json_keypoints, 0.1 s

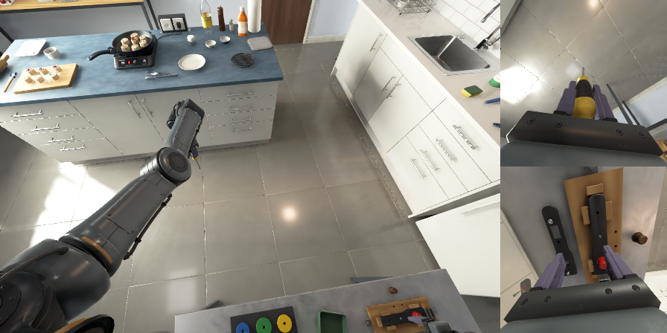R 354 -575 71, 0 0 -100, 80 60 0, 72. L 542 513 193, -2 -2 -100, -30 -95 2, 30. Base. Camera 218 31 962, 44 24 -87, 48 -88 0
{"right": {"points": [354.0, -574.6, 191.3, 317.8, -602.5, 71.2, 390.9, -547.2, 71.3]}, "left": {"points": [543.6, 515.4, 312.8, 534.2, 489.3, 193.4, 548.9, 536.8, 192.3]}, "base": [0.0, 0.0, 0.000]}

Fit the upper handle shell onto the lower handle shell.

{"right": {"points": [348.8, -577.5, 188.3, 321.5, -597.1, 68.2, 375.8, -556.8, 68.4]}, "left": {"points": [543.8, 515.4, 313.4, 538.7, 503.5, 193.7, 544.7, 522.8, 193.2]}}
